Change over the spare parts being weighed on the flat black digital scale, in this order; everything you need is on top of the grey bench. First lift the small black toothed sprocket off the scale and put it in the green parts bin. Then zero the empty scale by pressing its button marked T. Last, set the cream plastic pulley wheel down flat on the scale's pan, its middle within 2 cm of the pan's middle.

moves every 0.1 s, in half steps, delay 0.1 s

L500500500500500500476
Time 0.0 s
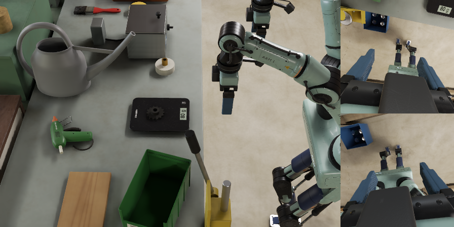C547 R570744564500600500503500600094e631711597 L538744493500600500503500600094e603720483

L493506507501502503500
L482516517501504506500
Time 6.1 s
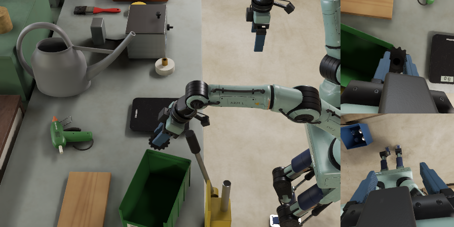C547 R570744564500600500503500600094e631711597 L485773479449586505510500600031e590733476

L496500435500492500500
L498500453
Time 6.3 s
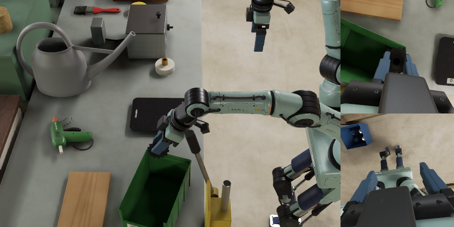C547 R570744564500600500503500600094e631711597 L485773471449586504507500600031e589735474

L499500473
L499500487500498500500
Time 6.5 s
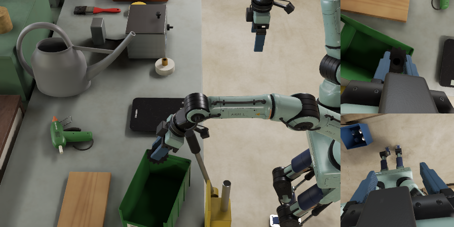C547 R570744564500600500503500600094e631711597 L484773466448586503505500600031e588736472

hold
hold
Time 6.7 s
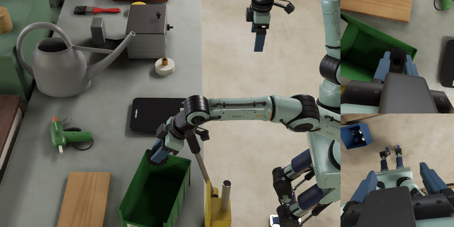C547 R570744563500600500503500600094e631711597 L484773465448586503505500600031e588736472

hold
L501516496
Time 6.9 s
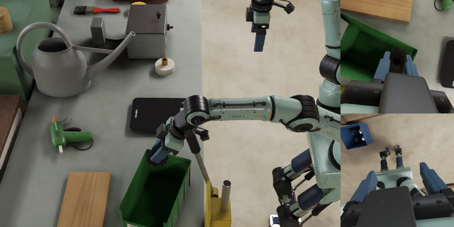C547 R569744564500600500503500600094e631711597 L484773465448586502504500600031e588736472

L500532490499500497500
L498556484500500493500
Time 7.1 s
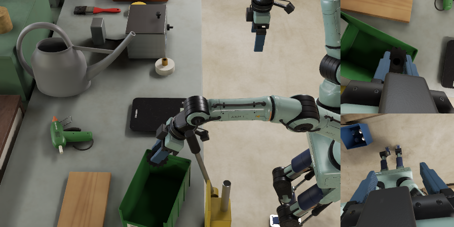C547 R570744564500600500503500600094e631711597 L484774465449586502504500600031e588736472

L496574481500500490500
L495592475501500488500
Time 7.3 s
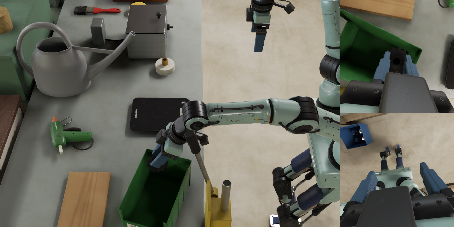C547 R570744564500600500503500600094e631711597 L484779463450587502504500600031e587737471

L495600472499500487500
L496600471499500487500
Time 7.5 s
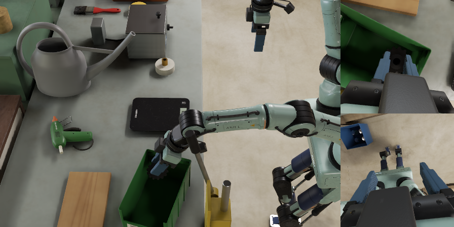C547 R570744564500600500503500600094e631711597 L484787461454589502504500600031e585740470

L496592473500500490500
L496578478498500492500
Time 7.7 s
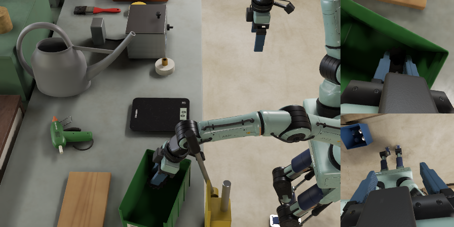C547 R570744564500600500503500600094e631711597 L483796459457590502505500600031e583744469

L498564482500500493500
L497548486499500494500
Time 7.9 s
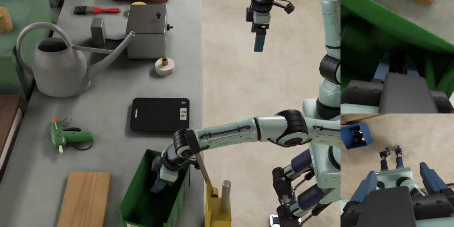C547 R570744564500600500503500600094e631711597 L483803457459591502505500600031e581748468

L500536490501500496500
L499522494
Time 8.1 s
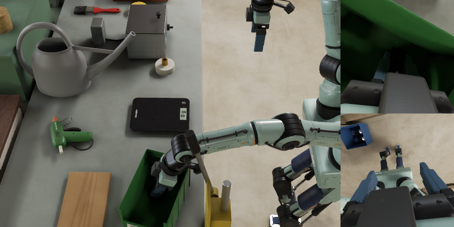C547 R569744564500600500503500600094e631711597 L483808455461592502505500600031e579751468

L499512497499500497521
hold
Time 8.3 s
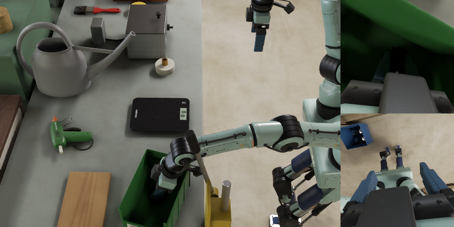C547 R569744564500600500503500600094e631711597 L483809455462592502505500600031e579752468

hold
hold
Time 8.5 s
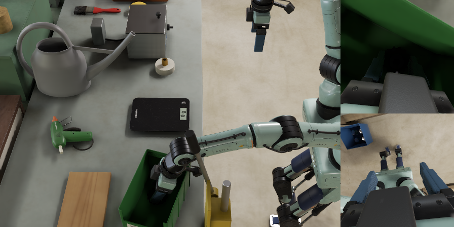C547 R570744564500600500503500600094e631711597 L483809455462593502505500600052e578753468

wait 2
R487510498500500500460 L499484504501500503500
R469524496501500503460 L502466508501500506500
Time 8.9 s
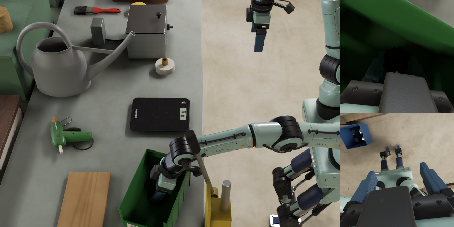C547 R569744564500600500503500600092e631711597 L483809455462593502505500600052e578753468

R446540495499500504460 L502440516502500508500
R428554492499500504460 L504422522500500510500
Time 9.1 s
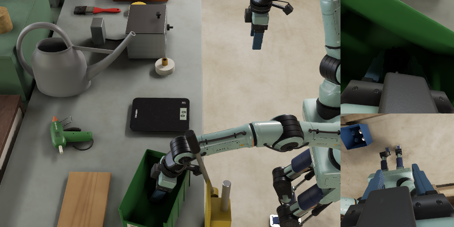C547 R566746563499600500503500600040e629711596 L483806456460592502505500600052e580750468

R412564491501500506463 L504404527499500512500
R402572487500500507500 L506392531501500513500
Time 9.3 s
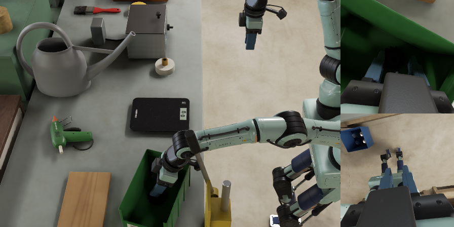C547 R562749563498600500503500600013e627712595 L483801457458591502504500600052e581747468

R397576488500500507500 L509386530501500513500
R395578487500500507500 L512386532501500513500
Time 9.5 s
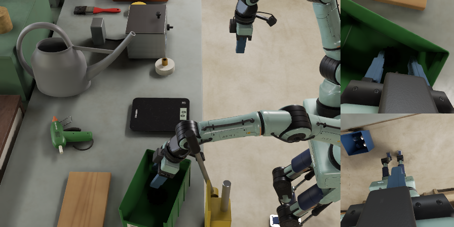C547 R554755562497600500503500600000e622713593 L483792460455589502505500600052e584743469

R395578487502500508500 L514396529499500512500
R395578487500500510500 L516410526500500510500
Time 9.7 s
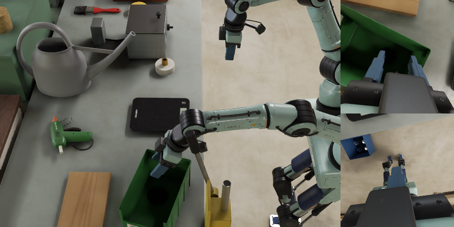C547 R545762561495600500503500600000e615716591 L484782463451587502505500600052e587738471

R395578487499500509500 L517430521502500508500
R395578487499500509500 L514448515501500506500
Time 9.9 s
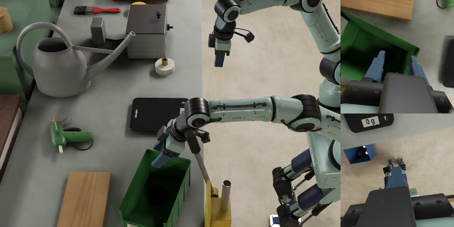C547 R536769560493600501503500600000e609719588 L485773465448586502504500600052e589734471

R397578488499500509500 L509470508
R400580488502500508500
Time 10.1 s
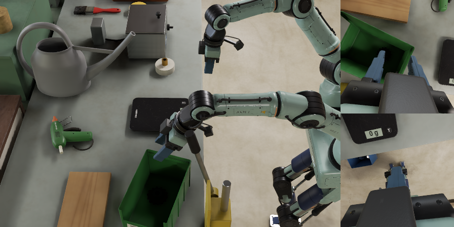C547 R525777558490600500503500600000e599726584 L487767467446584503504500600052e592731472

R409580492500500507500
R422578491500500507500
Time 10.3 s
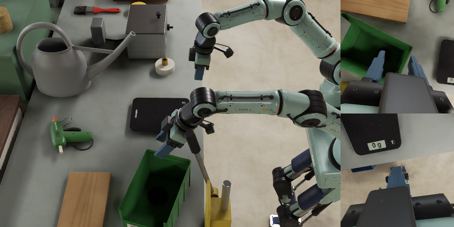C547 R516784557488599501503500600000e592732581 L487767467446584502504500600052e592731472

R440570493
R456564494
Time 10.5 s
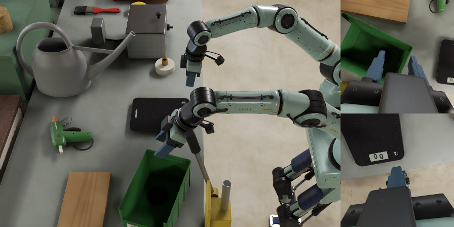C547 R510791557486599500503500600000e588736579 L487767467446584502504500600052e592731472

R472552498
R484542499
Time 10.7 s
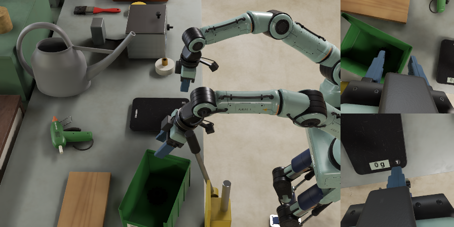C547 R506796556486599500503500600000e586740578 L487767467446584503504500600052e592731472

R493524500
hold
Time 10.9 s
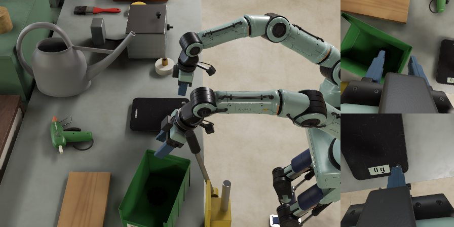C547 R505799556486599500503500600000e585740578 L487767467446584503504500600052e592731472

hold
hold
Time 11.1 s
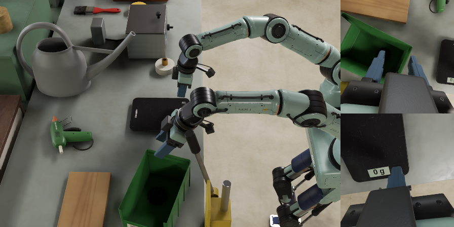C547 R505800556485599500503500600000e585741578 L487767467446584503504500600052e592731472

hold
R498518499
R497534501
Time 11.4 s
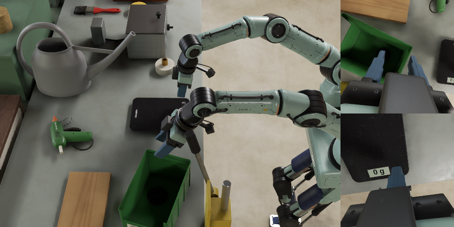C547 R505801556485599500503500600000e585741578 L487767467446584503504500600052e592731472

R497548501
R497546501
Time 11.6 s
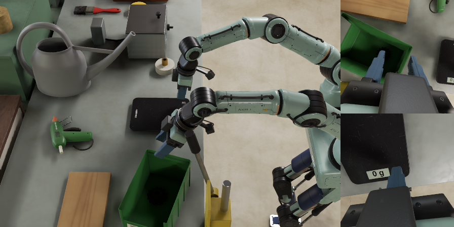C547 R504804556486599500503500600000e585741578 L487767467446584503504500600052e592731472

R498538499
R500528500
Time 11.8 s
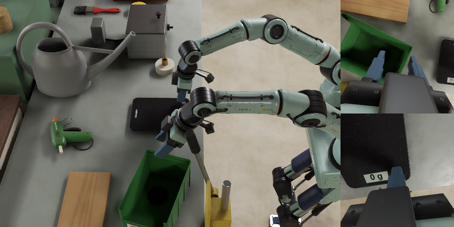C547 R504809556486599500503500600000e584743578 L487767467446584503504500600052e592731472

R500516500
hold
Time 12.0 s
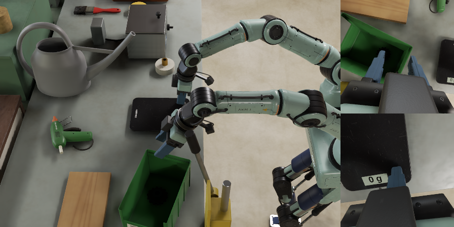C547 R504810556485599500503500600000e584743578 L487767467446584503504500600052e592731472

hold
R502486501
R503466502
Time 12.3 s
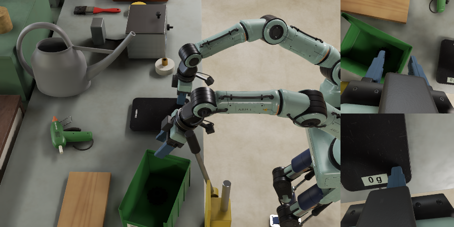C547 R504810556485599500503500600000e584743578 L487767467446584503504500600052e592731472

R503438514499504504500
R501422530502510508540
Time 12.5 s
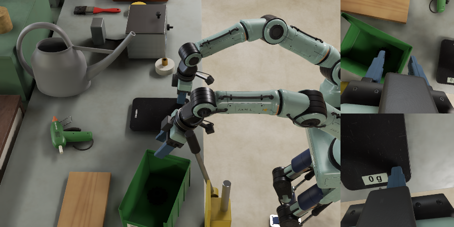C547 R504808556486599500503500600000e584742578 L487767467446584503504500600052e592731472

R495430562502520516540
R490452590503526521540
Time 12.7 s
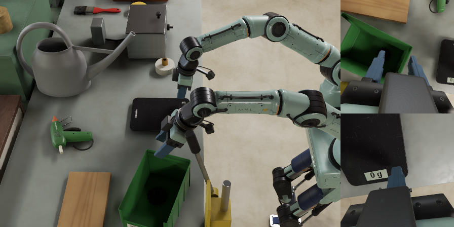C547 R504802558483599501505500600000e586739579 L487767467446584503504500600052e592731472

R485476611505532525540
R484488617505534528540
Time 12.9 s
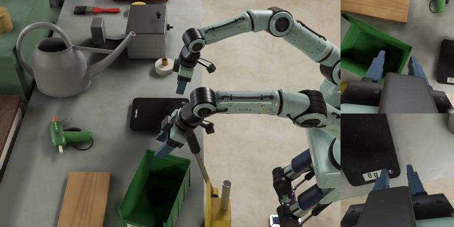C547 R504797565478597503513500599040e589736582 L487767467446584503504500600052e592731472

R482494616507534526525
R481496617508534527500
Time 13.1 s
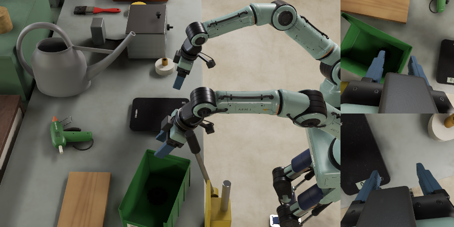C547 R502796575471595507523500597080e592732586 L487767467446584503504500600052e592731472

R483498611509532526500
R486498604509530523500
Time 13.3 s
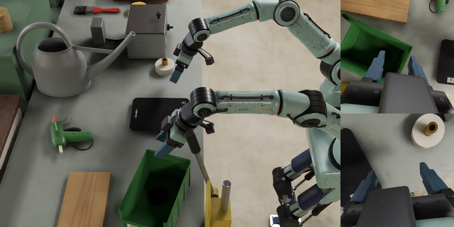C547 R500795588463592514535500594094e596729590 L487767467446584503504500600052e592731472

R486502589509526518500
R486506575507522514500
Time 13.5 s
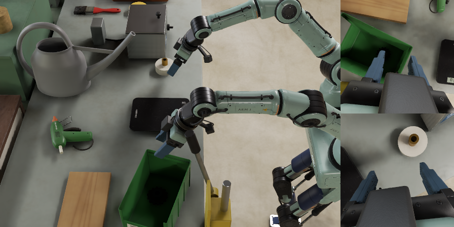C547 R499795596458589520543500590094e597729591 L487767467446584503504500600052e592731472

R486514553506514509500
R485518536504508505500
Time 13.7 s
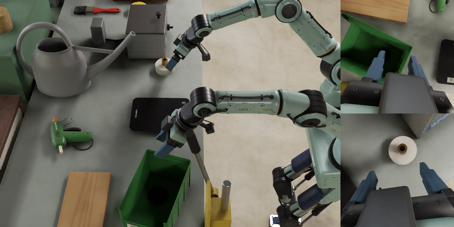C547 R498795601456587524548500588094e597729592 L487767467446584503504500600052e592731472

R490514518
hold
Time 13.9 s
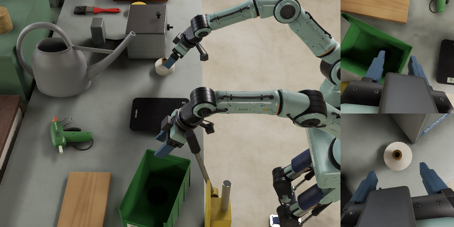C547 R497797605456586526550500586094e596730592 L487767467446584503504500600052e592731472

hold
R500502500
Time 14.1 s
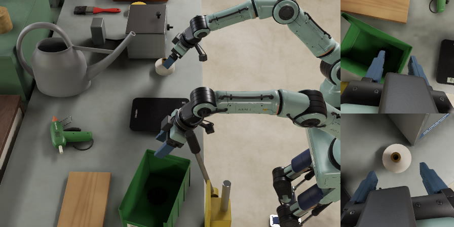C547 R496798606455585527551500586094e595730592 L487767467446584503504500600052e592731472

hold
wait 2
R493512503
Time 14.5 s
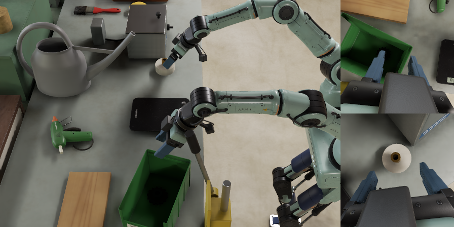C547 R496798606455585527551500586094e595730592 L487767467446584503504500600052e592731472

R486524507
R477542513
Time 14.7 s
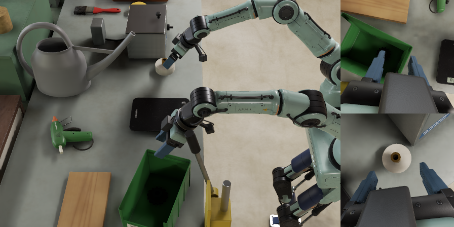C547 R496798606455585527551500586094e595731592 L487767467446584503504500600052e592731472

R472550517
R472554517
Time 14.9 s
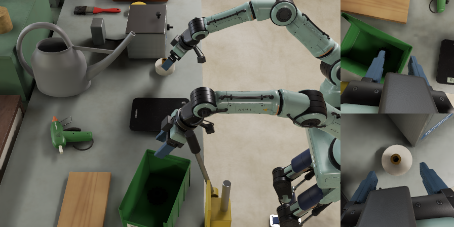C547 R494803607455585527551500586094e592735592 L487767467446584503504500600052e592731472

R474550516
R479538513
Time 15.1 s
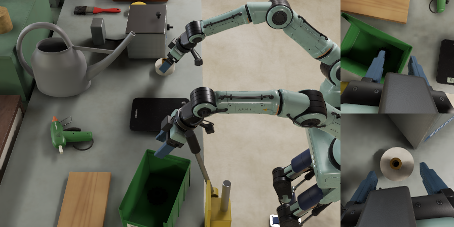C547 R491807609456586527551500586094e589738592 L487767467446584503504500600052e592731472

R486528510
R491516506
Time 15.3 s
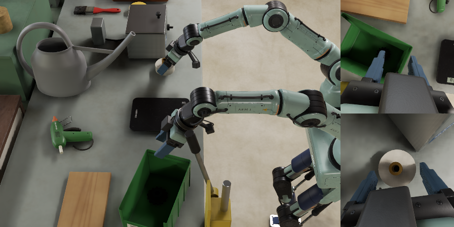C547 R490810610456586526551500586094e588739592 L487767467446584503504500600052e592731472

R494510501
hold
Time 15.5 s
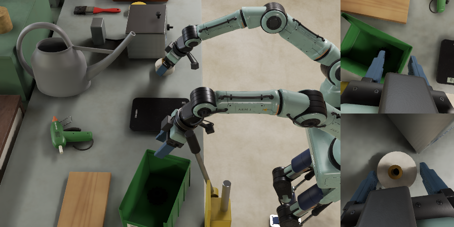C547 R489812611455586527551500586094e587741592 L487767467446584503504500600052e592731472

hold
hold
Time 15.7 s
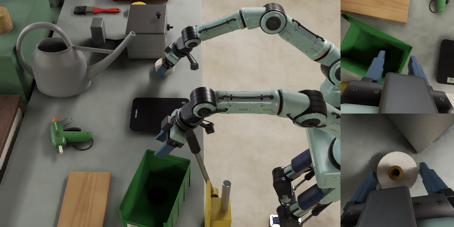C547 R488813610455585526551500586094e587741592 L487767467446584503504500600052e592731472

R500500500499500502460
R500500500500500500460
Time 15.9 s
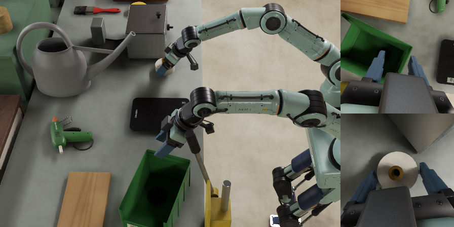C547 R488813610455585526551500586094e587741592 L487767467446584503504500600052e592731472

R502500501500500500460
R500500500500500500490
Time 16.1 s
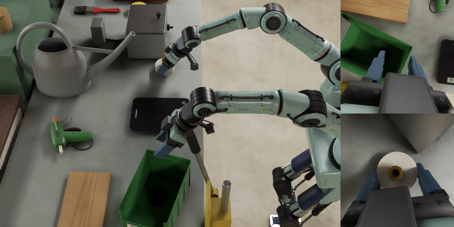C547 R489813610455585526551500586079e587741592 L487767467446584503504500600052e592731472

R500500500500500500490
R500500500500500500490
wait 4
R508484496
